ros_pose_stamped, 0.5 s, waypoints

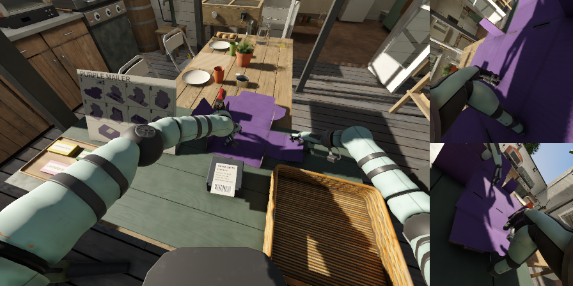R 556 -357 25, 15 14 -98, 70 68 21, 30, tips 11 9 91, 13 67 91, 5 36 63. L 617 -84 12, 12 9 -99, -74 67 -3, 81, tips 12 11 103, 18 -89 104, 3 -88 105. Base. Head 0 45. Camera 125 -3 579, 63 0 -78, 0 -100 0
right_pose: {position: {x: 0.5557, y: -0.3566, z: 0.0249}, orientation: {x: 0.388, y: 0.916, z: 0.096, w: 0.044}}
right_gripper: {position: 0.0303}
right_thumb: {thumb_x: 0.0107, thumb_y: 0.0091, thumb_z: 0.0911}
right_index: {index_x: 0.0130, index_y: 0.0674, index_z: 0.0913}
right_middle: {middle_x: 0.0050, middle_y: 0.0365, middle_z: 0.0625}
left_pose: {position: {x: 0.6168, y: -0.0838, z: 0.0122}, orientation: {x: -0.406, y: 0.911, z: 0.017, w: 0.073}}
left_gripper: {position: 0.0806}
left_thumb: {thumb_x: 0.0116, thumb_y: 0.0115, thumb_z: 0.1028}
left_index: {index_x: 0.0181, index_y: -0.0895, index_z: 0.1041}
left_middle: {middle_x: 0.0025, middle_y: -0.0876, middle_z: 0.1053}
base: {forward: 0.0000, left: 0.0000, turn_left: 0.000}
head: {pan: -0.001, tilt: 0.780}

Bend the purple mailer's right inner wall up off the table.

right_pose: {position: {x: 0.5661, y: -0.3353, z: 0.0655}, orientation: {x: 0.387, y: 0.914, z: 0.112, w: 0.042}}
right_gripper: {position: 0.0251}
right_thumb: {thumb_x: 0.0158, thumb_y: 0.0138, thumb_z: 0.0888}
right_index: {index_x: 0.0128, index_y: 0.0674, index_z: 0.0912}
right_middle: {middle_x: 0.0050, middle_y: 0.0372, middle_z: 0.0626}
left_pose: {position: {x: 0.6143, y: -0.0809, z: 0.0015}, orientation: {x: -0.404, y: 0.912, z: 0.030, w: 0.064}}
left_thumb: {thumb_x: 0.0156, thumb_y: 0.0098, thumb_z: 0.1031}
left_index: {index_x: 0.0182, index_y: -0.0901, index_z: 0.1043}
left_middle: {middle_x: 0.0045, middle_y: -0.0926, middle_z: 0.1063}
base: {forward: 0.0001, left: 0.0001, turn_left: 0.000}
head: {pan: 0.001, tilt: 0.779}
